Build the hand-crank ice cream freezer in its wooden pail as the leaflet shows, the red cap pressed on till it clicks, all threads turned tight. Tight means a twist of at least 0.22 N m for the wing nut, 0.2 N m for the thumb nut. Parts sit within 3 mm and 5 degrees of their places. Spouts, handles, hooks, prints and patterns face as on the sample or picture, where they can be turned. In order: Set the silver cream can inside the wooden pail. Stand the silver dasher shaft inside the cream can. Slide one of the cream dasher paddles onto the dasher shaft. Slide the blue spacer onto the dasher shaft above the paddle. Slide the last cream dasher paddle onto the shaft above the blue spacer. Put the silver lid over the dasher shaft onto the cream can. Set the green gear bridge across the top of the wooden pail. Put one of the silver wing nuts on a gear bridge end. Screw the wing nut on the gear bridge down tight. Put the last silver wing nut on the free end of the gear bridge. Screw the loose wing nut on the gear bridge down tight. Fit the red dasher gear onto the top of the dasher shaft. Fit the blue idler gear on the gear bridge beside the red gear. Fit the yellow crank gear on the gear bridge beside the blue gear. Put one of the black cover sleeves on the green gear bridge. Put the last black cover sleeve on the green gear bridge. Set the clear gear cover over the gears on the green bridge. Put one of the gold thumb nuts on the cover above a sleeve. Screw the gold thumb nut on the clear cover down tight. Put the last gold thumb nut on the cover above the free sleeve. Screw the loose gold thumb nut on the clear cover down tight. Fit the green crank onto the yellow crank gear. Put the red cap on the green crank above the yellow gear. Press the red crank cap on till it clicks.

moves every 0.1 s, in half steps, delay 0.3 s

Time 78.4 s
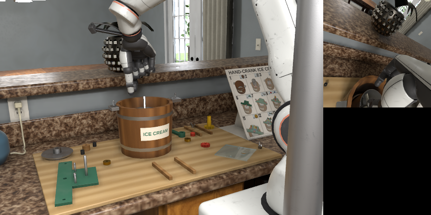C514 R466550525499600500511500599021t521537677i521596678m509561605r486557594l470555585e546465422

R405542487503480503500
R411550481501476504500
R414554477501472502500
R417560474501468502500
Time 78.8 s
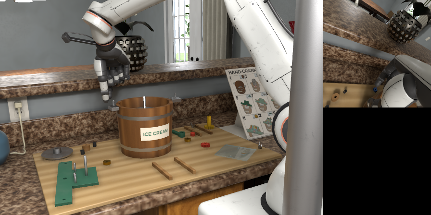C514 R447557525499600501501499600021t521537677i521596678m509561605r486557594l470555585e533473428

R421560473501468502500
R422562470501470502500
R422562470501472502500
R427560472501472502500
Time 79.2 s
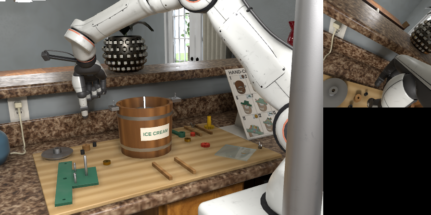C514 R428571519500600500478500598021t521537677i521596678m509561605r486557594l470555585e524480431

R437556475499476503500
R457546482499484503500
R479536491501490502500
R495522498
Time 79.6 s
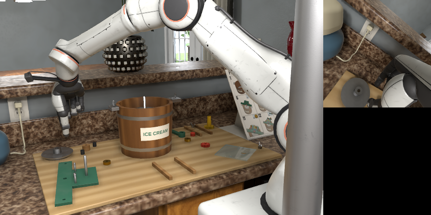C514 R411584513501600500459501591021t521537677i521596678m509561605r486557594l470555585e514490433

hold
hold
hold
hold
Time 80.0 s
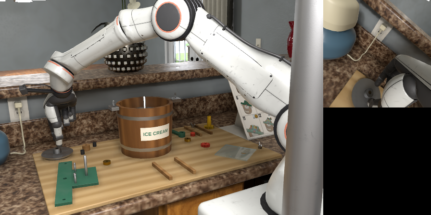C514 R408590512501600500455500589021t521537677i521596678m509561605r486557594l470555585e512493434

hold
R502502499
R500506500
R498508501
R497508499
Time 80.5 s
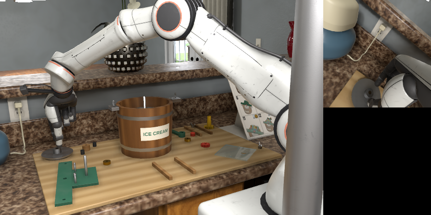C514 R408590512500600500455500589021t521537677i521596678m509561605r486557594l470555585e512493434

R499508498
R500508500501500502500
R502508499
R504508499
